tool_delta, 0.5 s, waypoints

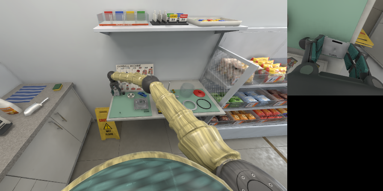R -302 729 790, 0 100 0, -100 0 -5, 65. Base. Head -14 44. Camera 762, 0 70 72, 100 0 0

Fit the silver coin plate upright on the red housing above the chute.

R505489457500496508489
